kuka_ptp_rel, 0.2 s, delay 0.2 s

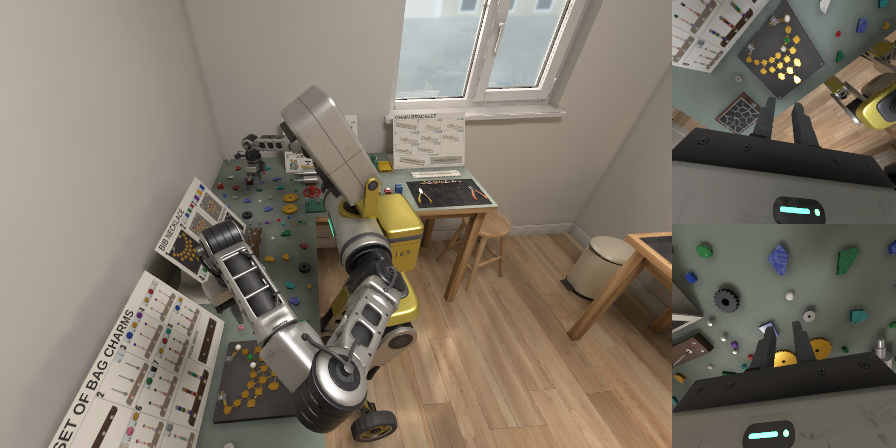R joints 112 86 -119 60 -85 85 -8, 337 -661 113, 0 1 -100, -32 -95 -1, 24. L joints 123 55 -91 116 119 -105 3, 341 215 317, 0 -1 -100, -87 -49 1, 24. Torso joints 386. Base. Camera 229 641 877, -15 -76 -63, -98 21 -1

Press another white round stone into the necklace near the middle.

R: PTP_REL {A1 -5.75, A2 -3.19, A3 -1.46, A4 -4.98, A5 5.33, A6 -4.77, A7 0.54}
L: PTP_REL {A1 0.01, A2 0.06, A3 0.01, A4 0.04, A5 0.00, A6 0.00, A7 -0.01}
